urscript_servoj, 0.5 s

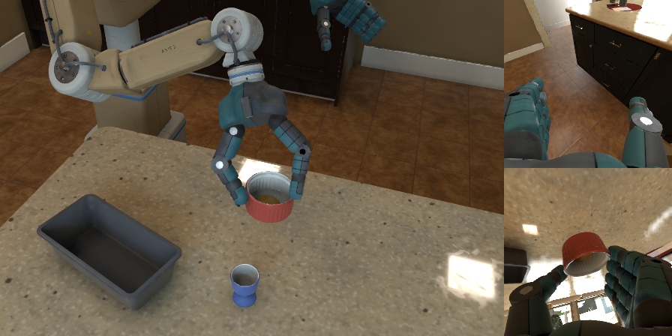R joints 27 42 91 13 -95 -13, 614 -562 163, 38 -46 -80, 92 30 26, 73, tips 0 -52 180, 43 47 184, 14 47 184, -14 47 184, -43 47 184. L joints 11 30 94 63 -56 50, 628 261 81, 66 -51 -55, -62 -78 -2, 156, tips 0 97 180, 43 -93 183, 14 -93 183, -14 -93 183, -43 -93 183. Torso joints 638. Camera 772 -1182 741, -22 73 -64, 95 31 2
servoj([0.4717, 0.7390, 1.5893, 0.2289, -1.6503, -0.2233]) # right
rq_move(137) # right
set_thumb([0.000, -0.052, 0.180]) # right
set_index([0.043, 0.047, 0.184]) # right
set_middle([0.014, 0.047, 0.184]) # right
set_ring([-0.014, 0.047, 0.184]) # right
set_little([-0.043, 0.047, 0.184]) # right
servoj([0.1993, 0.5213, 1.6474, 1.0995, -0.9851, 0.8795]) # left
rq_move(0) # left
set_thumb([0.000, 0.097, 0.180]) # left
set_index([0.043, -0.093, 0.183]) # left
set_middle([0.014, -0.093, 0.183]) # left
set_ring([-0.014, -0.093, 0.183]) # left
set_little([-0.043, -0.093, 0.183]) # left
set_torso([0.638])

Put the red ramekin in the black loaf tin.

servoj([0.2868, 0.9292, 1.7565, 0.3377, -1.7909, 0.1080]) # right
rq_move(160) # right
set_thumb([0.000, -0.039, 0.178]) # right
set_index([0.043, 0.040, 0.183]) # right
set_middle([0.014, 0.040, 0.183]) # right
set_ring([-0.014, 0.041, 0.183]) # right
set_little([-0.043, 0.041, 0.183]) # right
servoj([0.2003, 0.5203, 1.6460, 1.0977, -0.9850, 0.8797]) # left
